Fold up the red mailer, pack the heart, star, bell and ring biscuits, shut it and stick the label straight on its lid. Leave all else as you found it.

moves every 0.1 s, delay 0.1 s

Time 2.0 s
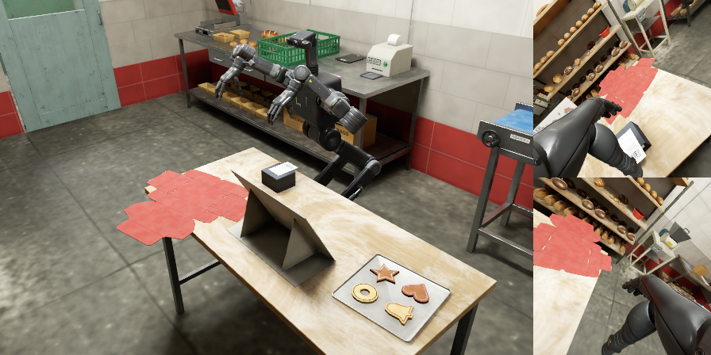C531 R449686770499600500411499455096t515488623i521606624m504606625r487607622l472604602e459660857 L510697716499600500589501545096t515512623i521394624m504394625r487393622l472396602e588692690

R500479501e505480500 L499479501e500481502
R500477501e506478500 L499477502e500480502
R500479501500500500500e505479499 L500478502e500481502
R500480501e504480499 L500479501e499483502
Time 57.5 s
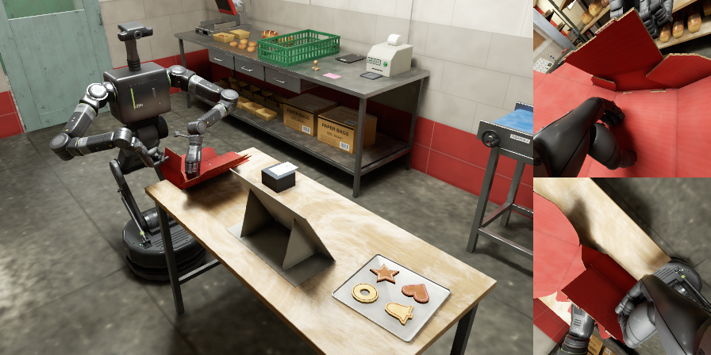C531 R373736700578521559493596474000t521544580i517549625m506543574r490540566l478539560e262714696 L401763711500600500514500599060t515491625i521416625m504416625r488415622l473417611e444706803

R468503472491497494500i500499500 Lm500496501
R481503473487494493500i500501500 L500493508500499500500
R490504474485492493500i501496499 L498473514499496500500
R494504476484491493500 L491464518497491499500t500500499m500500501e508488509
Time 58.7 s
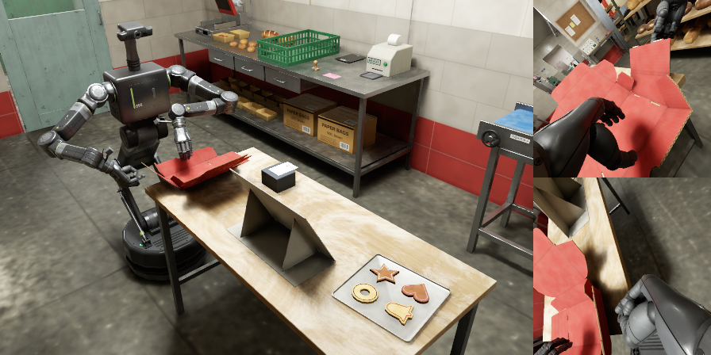C531 R355742669567534566534565432000t521544580i517548625m506543574r490540566l478539560e250713701 L387747728507599487470514594060t515491624i521416625m504415625r488415622l473416611e442710804

R515510485484492490500 L482513524490485495500e478524484
R516509486484492490500 L490523518488489493500e482525493
R516509486483492490500 L498526510486494490500e487519499
R516509485483493490500 L504524502485498488500e493513503
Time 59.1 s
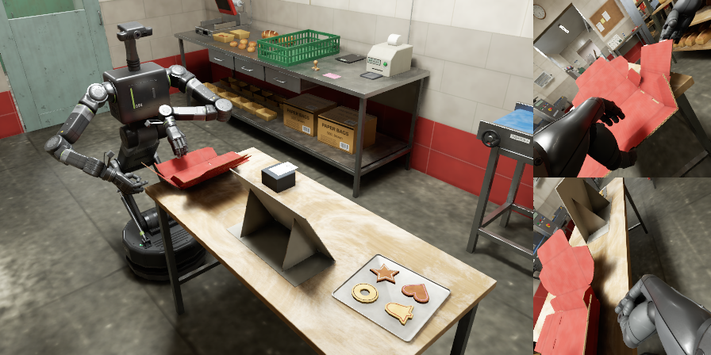C531 R360746662564539566551543425000t521544580i517548625m506543574r490540566l478539560e257719701 L381750737517596476452529583060t515491624i521416625m504415625r488415622l473416611e435718798

R516510485484493490500 L507522498485501487500e496509504
R516510486484492490500 L506514498489502491500e498506503
R515510486483492490500 L503506500494501496500e499503501
R515510486483492490500
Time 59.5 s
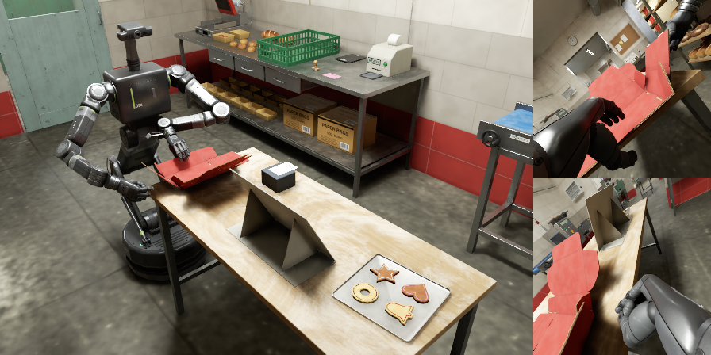C531 R367751655563545563565514425000t521544580i517548625m506543574r490540566l478539560e271727701 L384758736532585457458553574060t515491624i521416625m504415625r488415622l473416611e433722799

R515509485484492491500
R512507490488494493500
hold
hold
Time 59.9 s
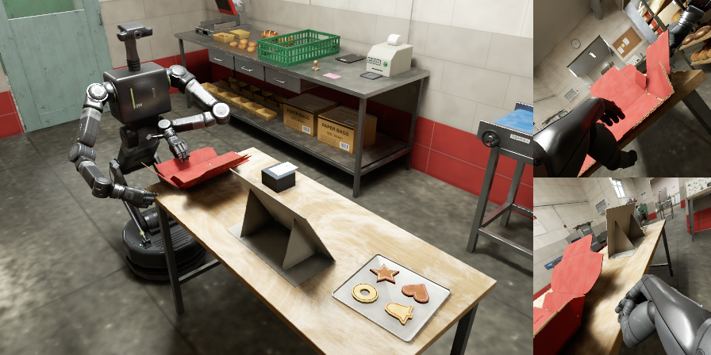C531 R372755650563549561572494431000t521544580i517548625m506543574r490540566l478539560e281728700 L384758736532584457458554573060t515491624i521416625m504415625r488415622l473416611e433722799

hold
hold
hold
hold
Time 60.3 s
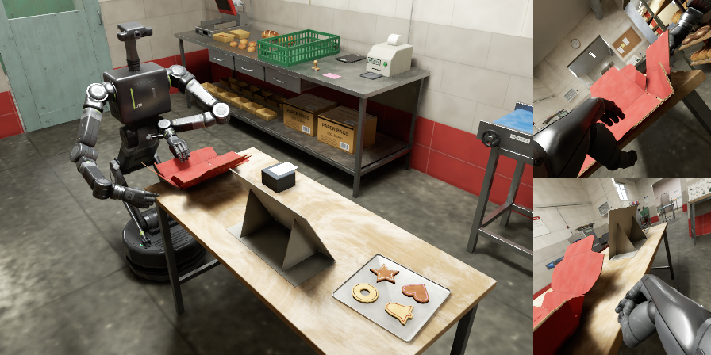C531 R372755650563549560572492431000t521544580i517548625m506543574r490540566l478539560e281728701 L384758736532584457458553574060t515491624i521416625m504415625r488415622l473416611e433722799

R501498502 L501500501
L501500501
R500498502
hold
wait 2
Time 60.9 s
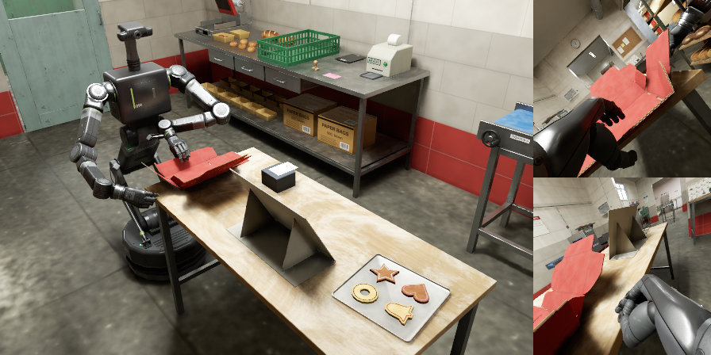C531 R372755650563549560572492431000t521544580i517548625m506543574r490540566l478539560e281728701 L384759736532584457458553574060t515491624i521416625m504415625r488415622l473416611e433722799

Rt500500504i499505502m500500502
Rt499496522i499521504m499501515r500499507l500499502
Rt496476540i501541503m498519538r499505531l501498520
Rt495452537i502549499m498550546r498536552l498515542
Rt496450519i504535497m499558532r498564544l493549543
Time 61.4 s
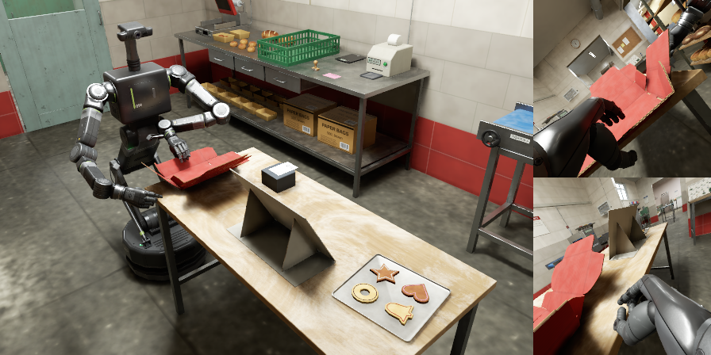C531 R372755650563549560572492431037t517522621i518585629m504563614r489546601l478538583e281728701 L384759736532584457458553574060t515491624i521416625m504415625r488415622l473416611e433722799

Rt499470503i503521495m500536511r499559520l494564520
Rt500487498m500519500r500528502l497544501
Rt500494499r500511498l500522493
hold
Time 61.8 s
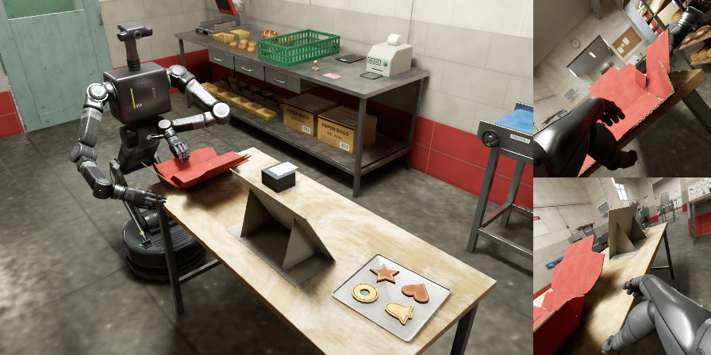C531 R372755650563549560572492431096t516490624i521605624m504603625r488602622l472598605e281728701 L384759736532584457458553574060t515491624i521416625m504415625r488415622l473416611e433722799

hold
Rl500501500
R501499502 Lt500495500i500504500m500504500r500504500
R505499505 L501499501t500494500i500505500m500505500r500505500l499498498
R509500508 Lt500494500i500505500m500505500r500505500
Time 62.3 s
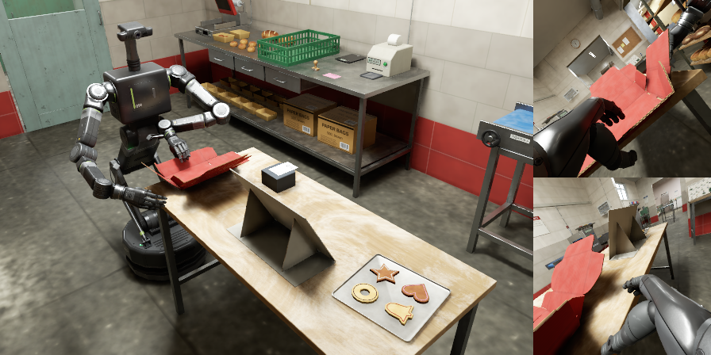C531 R372755650563549560572492431096t516488623i521606624m504606625r488607621l472604602e281728701 L384759736532584457458553574059t515490624i521417625m504416625r488416622l473416611e433722799

R512501509l500501500 L501498501499500499500t500495500i500505500m500505500r500505500
R512501509 Lt500496500i500505500m500505500r500505500l500503500
R511501509 L500498500t500496500i500505500m500505500r500505500l500506500
R510501509 Lt500496500i500505500m500505500r500505500l500506500
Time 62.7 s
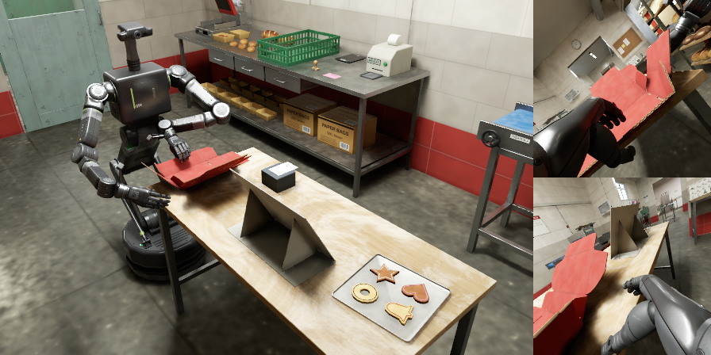C531 R376756653563549560572492431096t516488623i521606624m504606625r488607621l472604603e282730702 L384758736533584456459554573045t515483624i521424625m504423625r488423622l472416609e433722799

R510501509 Li500505500m500505500r500505500l500505500
R511501509 L501499501499500499500t500497500i500505500m500505500r500505500l500505500
R511501509 L501498501t500497500i500505500m500505500r500505500l500505500
R511501509 Lt500496500i500505500m500505500r500506500l500505500
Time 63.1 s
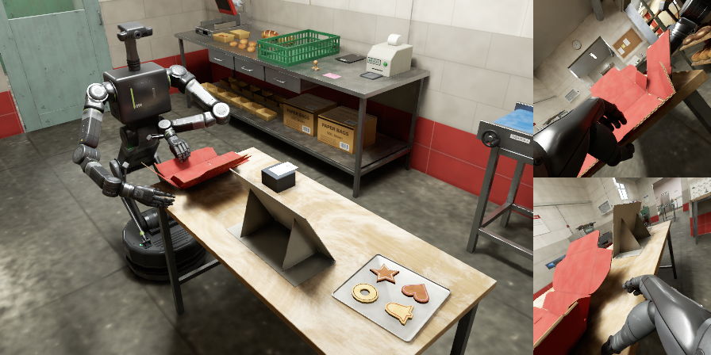C531 R381756656563549560572492431096t516488623i521606624m504606625r488607621l472603603e283731703 L384758735533584456459555573034t515480624i521430625m504430625r488429622l472423609e433722799

R511501508 L500498500499500500500i500505500m500505500r500506500l500505500
R511501509 Lt499496500i500505500m500505500r500506500l500505500
R511501509 Lt499496500i500505500m500505500r500506500l500505500
R512501510499498500500 L501498500t500496500i500505500m500505500r500506500l500505500
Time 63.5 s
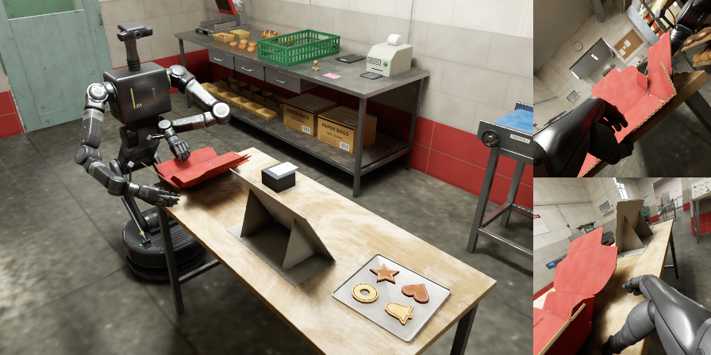C531 R385757659563549560572492431096t516488623i521606624m504606625r488607621l472603603e285732704 L384758735533583455459556572024t515476624i521437625m504436625r488437622l472430609e433722799

R514500513499491500500 L503496498503501502500t500496500i500505500m500505500r500506500l500505500
R516498517499484501500 L505495496506501504500t500495500i500505500m500505500r500506500l500505500
R517497520499480501500 L505495497507501505500t500495500i500505500m500505500r500506500l500505500
R516498521499480501500 L504496498505501504500t500495500i500506500m500505500l500505500
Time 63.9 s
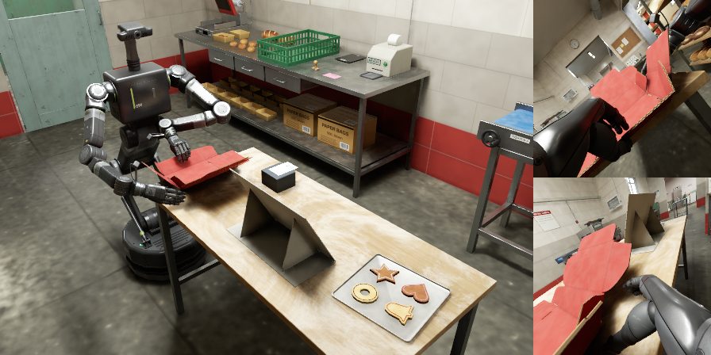C531 R391758665553550569582492443096t516488623i521606624m504606625r488607621l472603603e296729702 L385757734530586459458550576011t515470624i521444626m504443625r488445622l472437609e435720800

R514498522499481500500 L502497499504500503500t500495500i500505500m500505500l500505500
R511496522500484499500 L502497498505500504500t500495500m500504500l500505500
R503496519501490498500 L504496496510500508500t501491497i499506497m500502498r500504500l500508500e507489501
R496496516502497498500 L506496494514500511500t502479492i499514494m501504497l501508500e509485502
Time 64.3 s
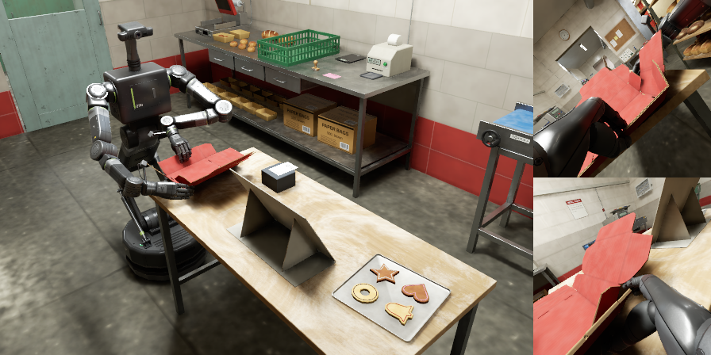C531 R395758673536550578592492463096t516488623i520606624m504606625r488607621l472603603e306725701 L386756733526590464456544579003t515466625i521447626m504448626r488448622l472443609e436719800

R492497514503501498500i501499501 L506495493515500513500t504468484i498519490m501507495e509485502
R493497514504502498500i501498501 L506496493515500513500t503468484i498520490
R493498513505502499500i501496501e481511504 L507497493516500513500t502468484i497522490m500505498r500501499l500501500
R493497513505502500500i501495502 L508497492516500513500
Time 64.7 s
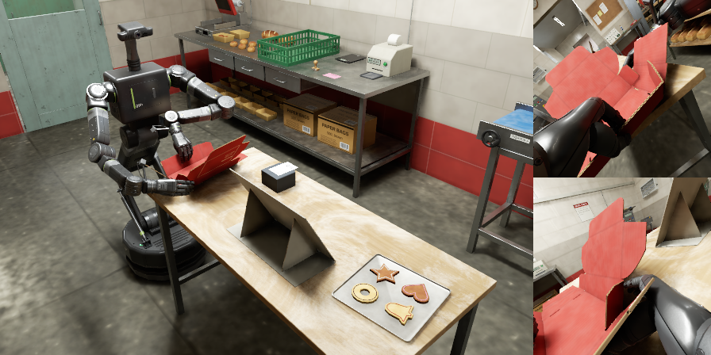C531 R393757678537546581593490463096t516488623i520609623m504606625r488607621l472603603e301730703 L388756731510598484451519585000t517463623i522448626m505452623r488452622l473451609e439713801

R493498513505502501500 L507497491515500513500i498522489
R494498512504502501500i501495502 L506498492513500512500
R496498507i501494502 L504498496508501507500
R499499504501500500500
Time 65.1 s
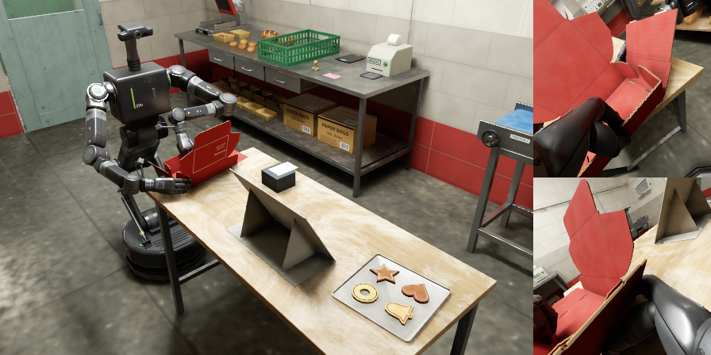C531 R390756683540541582591494459096t515488623i521607624m504606625r488607621l472603603e292733705 L390755728490599506449490586000t516463624i520449626m504452623r488453621l472451609e441709801

Ri501495501 L500499500
R500499503
R500499502500500500500i501495501
R500499502i501493502
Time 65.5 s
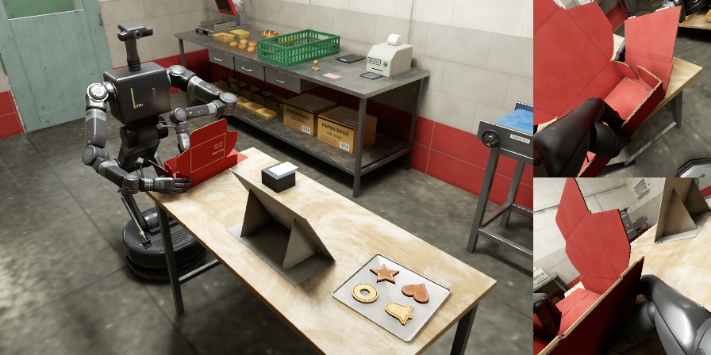C531 R390756683540541582591494459096t515487623i521605624m504606625r488607621l472603603e292733705 L390755728489599507450489586000t516463624i520449626m504452623r488453621l472451609e441709801

Rt501501500
Ri500492502
Ri500492502
Ri500492502
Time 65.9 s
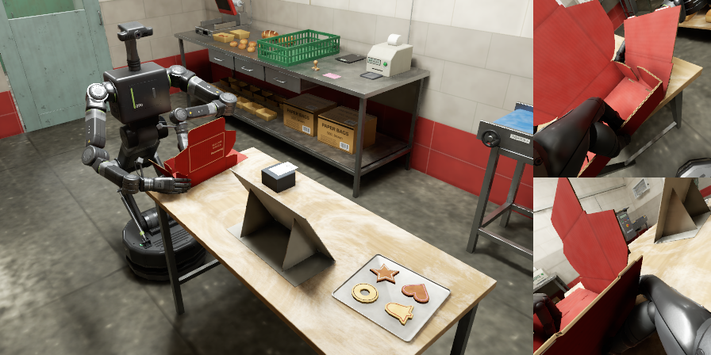C531 R390756683540540582591494459096t515487623i522602625m504606625r488607621l472603603e292734705 L390755728489599507450489586000t516463624i520449626m504452623r488453621l472451609e441709801

Rt501502501i500492502
R500499502i499492502
Ri499492502
Rt501502500i499492502
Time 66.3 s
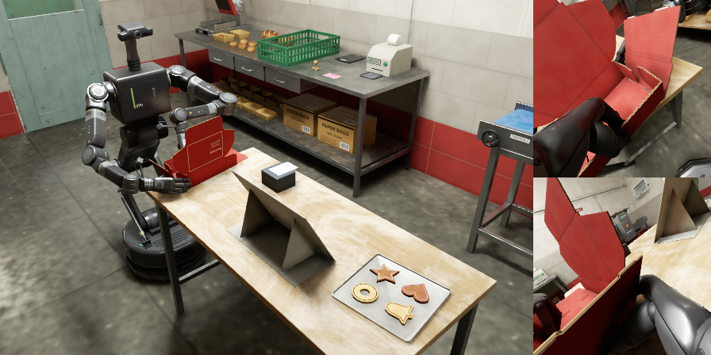C531 R390755683540540582591494459096t515487623i521598626m504606625r488607621l472603603e292734705 L390755728489599507450489586000t516463624i520449626m504452623r488453621l472451609e441709801

Ri500494501
hold
Rt502502500i500495500
Rt502503501i500496501 Lt502468484m500505497
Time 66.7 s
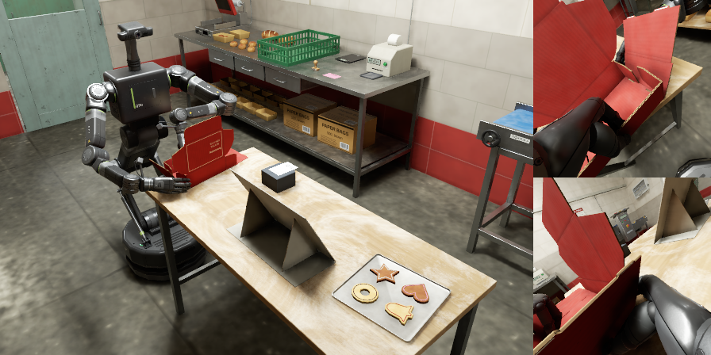C531 R390755683540540582591494459096t515488622i521597626m504606625r488607621l472603603e292734705 L390755728489599507450489586000t516463624i520449625m504452623r488453621l472451609e441709801

Rt502503501i499494501
Rt502505501
Rt501503501i500495501
Ri500494501
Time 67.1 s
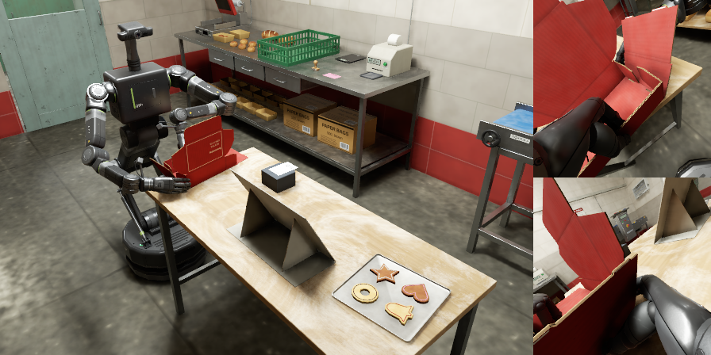C531 R390755683540540582591494459096t516490623i520597626m504606625r488607621l472603603e292734705 L390755728489599507450489586000t515463624i520449626m504452623r488453621l472451609e441709801

hold
Rt501501500i500496501
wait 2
Rt500501500 Lt501469485
hold
Rt500501500
Ri500496500
Rt500501500i500497500
Ri500496501
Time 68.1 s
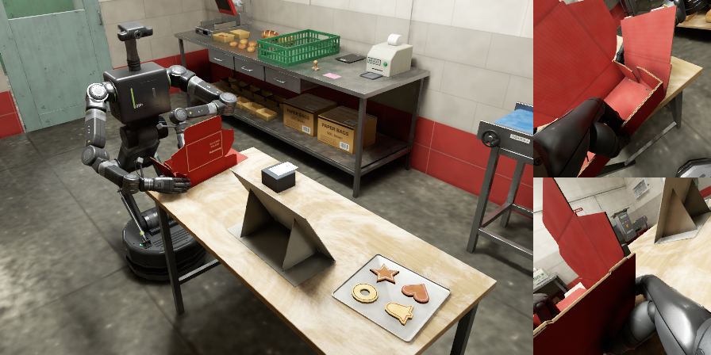C531 R390755683540540582591494459095t516492623i521597626m504606625r488607621l472603603e292734705 L390755728489599507450489586000t515463624i520449626m504452623r488453621l472451609e441709801

Ri500497501
Rt501501501i500496501
Ri500495501
hold
Rt501501500
Rt501500499i500496501
hold
Rt500501500
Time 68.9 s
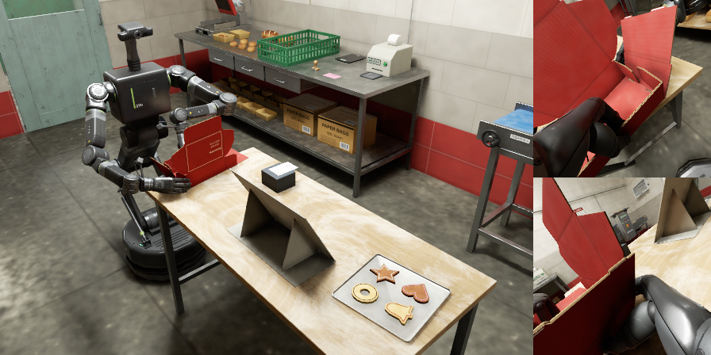C531 R390755683540540582591494459095t516492623i521597626m504606625r488607621l472603603e292734705 L390755728489599507450489586000t515463624i520449626m504452623r488453621l472451609e441709801

Ri500497500
Ri500498500
Lt501469485m501506497
hold
hold
Ri500497501
Rt501501500
Ri500496501
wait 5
Ri500497500
hold
Ri500498500
Ri500498501 Lt500469485m501506496
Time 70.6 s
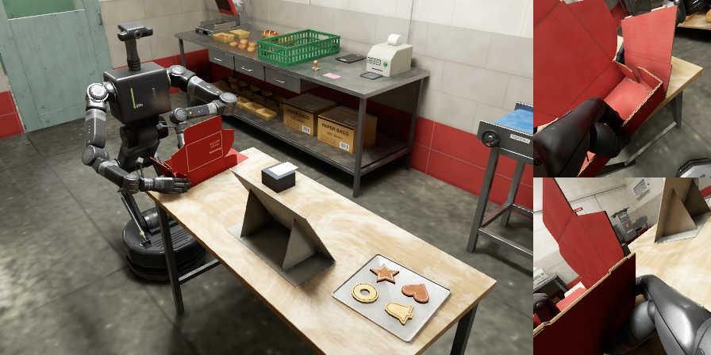C531 R390756683540540582591494459095t516492623i521597626m504606625r488607621l472603603e292734705 L390755728489599507450489586000t515463624i520449625m504452623r488453621l472451609e441709801

Ri500497501
Ri500496501
Ri500495501
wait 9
Ri501497501
hold
hold
Ri500498500
hold
R505497505504501502500i500499500 L500499500501500500500
R514494511511502505500i500498500 L501499500502501501500
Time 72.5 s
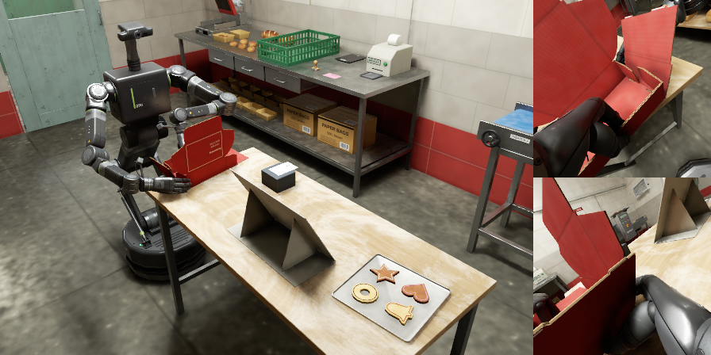C531 R390756683540540582591494459095t516492623i521597626m504606625r488607621l472603603e292734705 L390755728489599507450489586000t515463624i520449625m504452623r488453621l472451609e441709801

R518491512515503508500i500497501 L501499500502502502500
R514489508517502510500
R507488503517501511500i500497501 L500500501
R503488501517500512500t504501501i500499500
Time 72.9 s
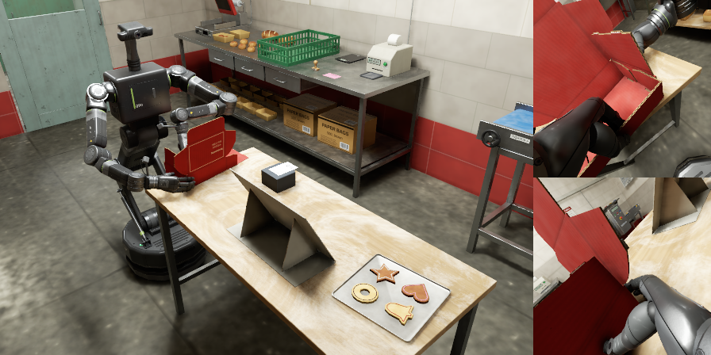C531 R396752687538527588589514457095t513492623i521597627m504606625r488607621l472603603e296732704 L391755728488599508451487586000t515463624i520448626m504452623r488453621l472451609e441709801

R503488500516501512500t505501501 Lt499470485m501507495
R504488499515501513500t505501501i500500499
R505489498515501514500t505502500i500499500
R506489497514501515500i500501500
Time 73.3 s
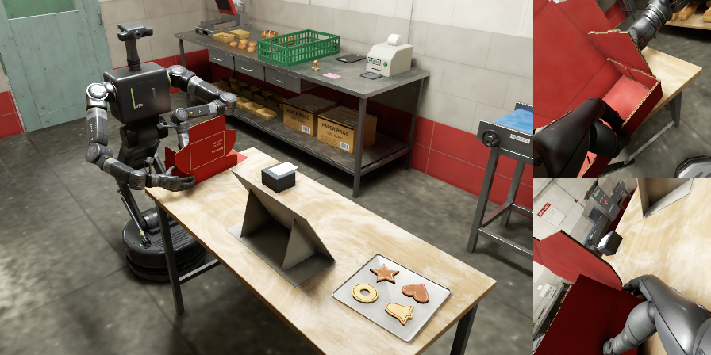C531 R396748686536515592585535461096t514491623i521597626m504606625r488607621l472603603e299729702 L391754728488599508451487586000t515463624i520448626m506452623r488453621l472451609e441709801

R507490496513501516500t505502500i500506499
R507490495512501517500i500508498
R507492497510505514500
R507496501507512509500t501501500i500504499e485503498
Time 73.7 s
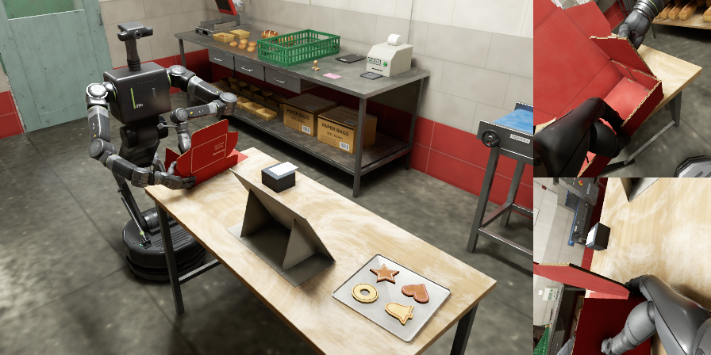C531 R399744684534505594574560469096t518492623i521602625m504606625r488608621l472603603e306722700 L391755728488599508451487586000t515463624i520449625m506452623r488453621l472451609e441709801

R506499504505518505500r500498501e470513501
R505499505504520503500
R504499507501519501500
R503502509498518499500t501501501
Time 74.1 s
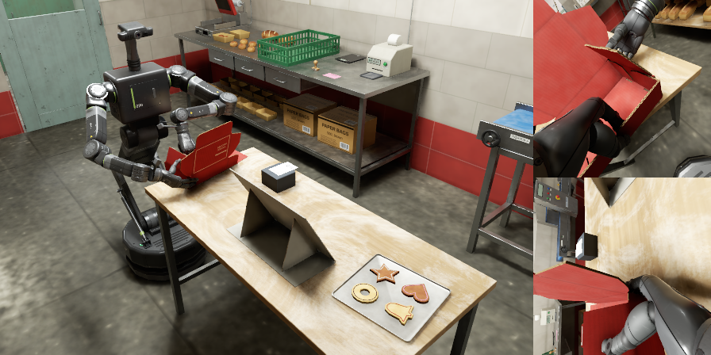C531 R402744684553502585561569461096t517492622i521606624m504606625r488607621l473604602e297725699 L391755728488599509451487586000t515463624i520449625m506452623r488453621l472451609e441709801

R502504512493516496500l498500500
R499505514489514493500t500501501
R497506515486510493500l497500500
R496508515484506493500t497501500
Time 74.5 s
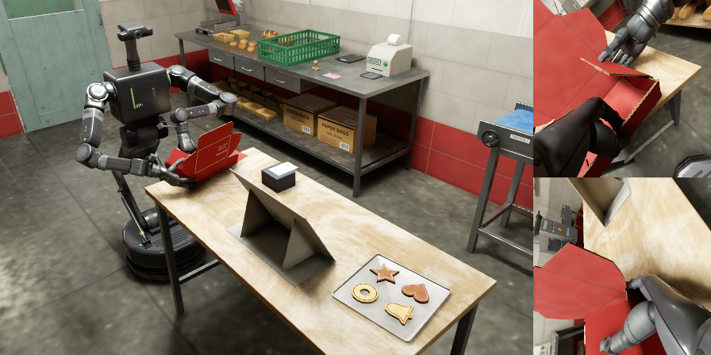C531 R403745686571505570553561442096t520492623i521606624m504606625r488607622l474605602e285731702 L390755728488599509451486586000t515464624i520449625m506452623r488453621l472451609e441709801

R495509514482502495500t495501500r499500500l496500500
R494510513481499496500
R493510512481496497500t493500500i500498501l495501500 Lt500468485i499520490m499507496
R492509510482493499500i500497501
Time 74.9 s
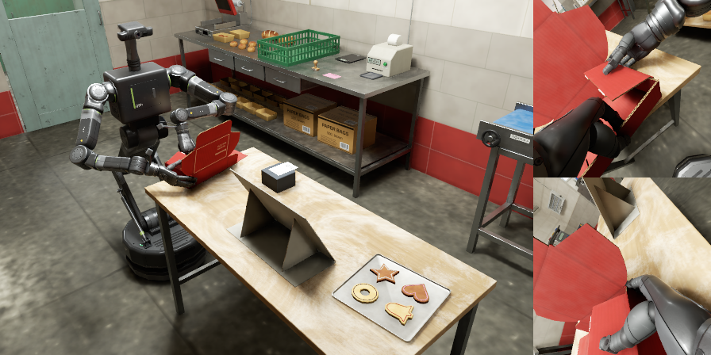C531 R402747690575515564555540427096t521493623i521608623m504606625r487607622l473604603e278734705 L390755728488599509451486586000t515464624i520449625m506452622r488453621l472451609e441709801

R494506507485493501500t492499499i500496501
R497504505i499496501l500501499
Rt492499499l502500500
Ri499497501l503500500
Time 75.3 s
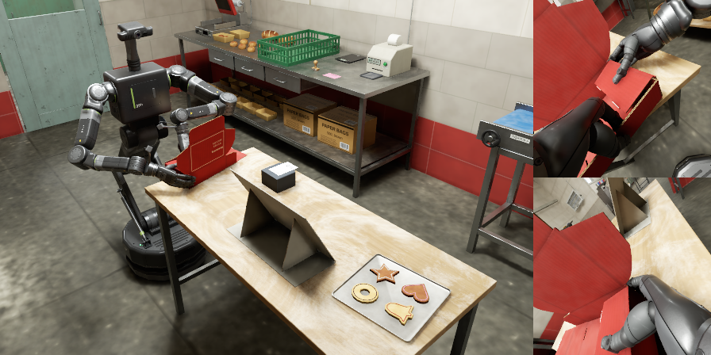C531 R399750692571526565560526424096t519496624i521606624m504606625r487607622l470604603e276734706 L390755728488599509451486586000t515464624i520449625m506453622r488453621l472451609e441709801

Rt493498499
Rt493498499
Rt493498499i499496501
hold
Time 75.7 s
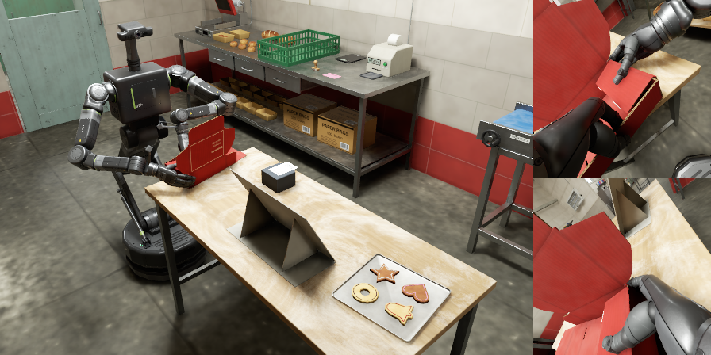C531 R399750692571526565560526424095t517496623i521606624m504606625r487607622l472604602e276734706 L390755728488599509451486586000t515464624i520449625m506453622r488453621l472451609e441709801

Rt493498499
Ri500495501
Ri500494502
Ri500492502
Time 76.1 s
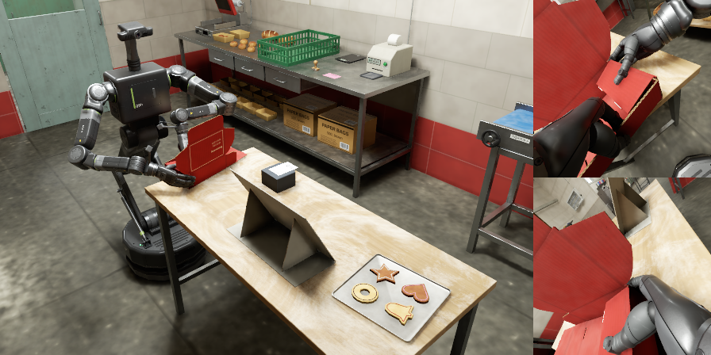C531 R399750692571526565560526424094t516496623i521604624m504606625r487607622l472604602e276734706 L390755728488599509451486586000t515464624i520449625m506453622r488453621l472451609e441709801

Ri500491503
hold
Ri500492502
Rt496499500i500494501
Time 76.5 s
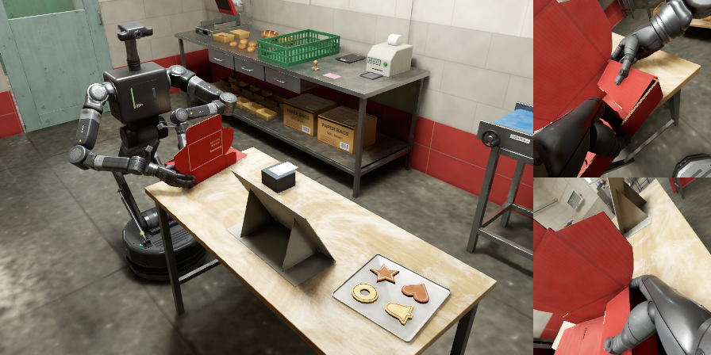C531 R399750692571526565560526424094t515494623i521600626m504606625r487607622l472604602e276734706 L390755728488599509451486586000t515464624i520449625m506453622r488453621l472451609e441709801

R499502503
Ri500495501 Lt501468485
Rt497500500i500494502
hold
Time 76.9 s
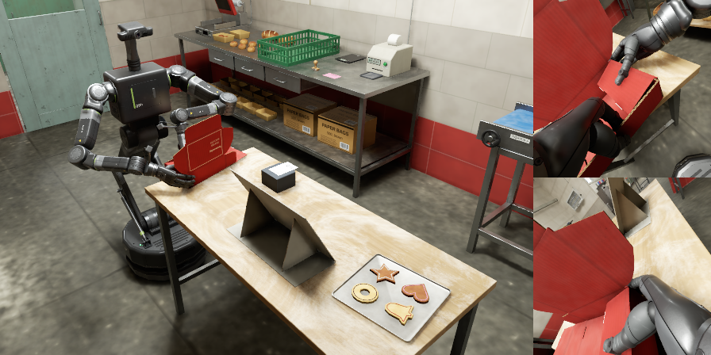C531 R399750692571526565560526424093t515493623i521598626m504606625r487607622l472604602e276734706 L390755728488599509451486586000t515464624i520449625m506453622r488453621l472451609e441709801

Ri500495501
hold
Ri499496500
Rt497501500
Ri499496501
R500502502499499500500i500496502
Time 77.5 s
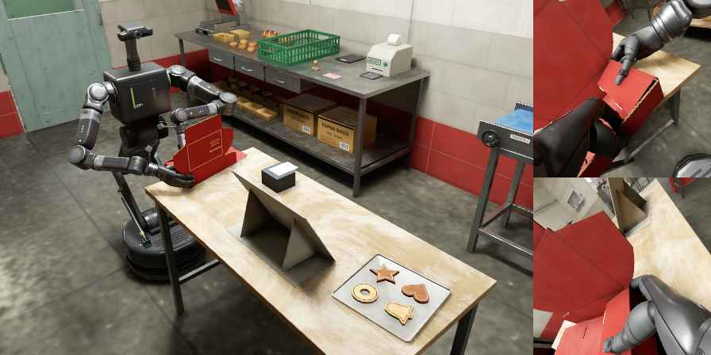C531 R399750692571526565560526424093t515493623i520596626m504606625r487607622l472604602e276734706 L390755729488599509451486586000t515464624i520449625m506453622r488453621l472451609e441709801

Ri500495502
Ri500496501
Rt497501500
Ri500496500
